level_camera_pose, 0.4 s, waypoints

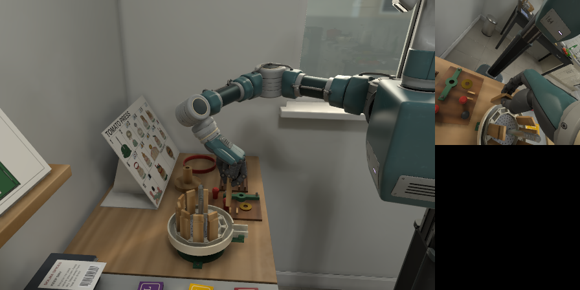R 45 442 734, 0 100 0, 96 0 -28, 7, tips 15 35 124, 23 57 126, 7 58 125, -10 42 57, -22 41 52. Base. Camera 609, 1 42 91, 100 -2 0
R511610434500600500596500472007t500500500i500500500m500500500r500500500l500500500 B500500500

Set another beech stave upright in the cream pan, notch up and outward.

R506611413500600500594500465000t502514495i499492497m499493497r500501499l500501499
